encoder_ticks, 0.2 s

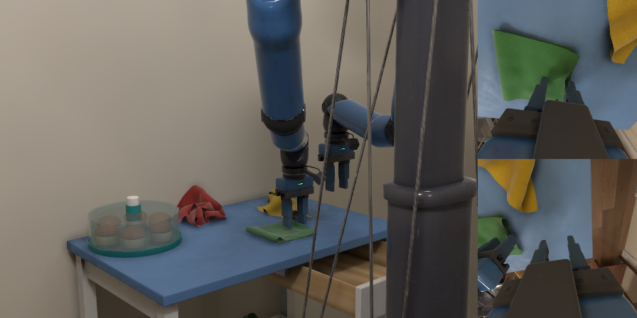R joints 11 6 95 0 -101 -11, 462 -289 921, -1 0 -100, 0 -100 0, 40. L joints -43 30 46 0 -76 43, 456 -133 848, 0 0 -100, 0 -100 0, 40. Torso joints 818. Base. Camera -984 1012 1401, 81 -55 -20, -56 -83 -3
2170,2112,3125,2046,900,1924,40,1560,2389,2569,2047,1189,2538,40,818,0,0,2048

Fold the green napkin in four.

2171,2112,3125,2046,900,1924,40,1560,2393,2562,2047,1193,2539,40,818,0,0,2048
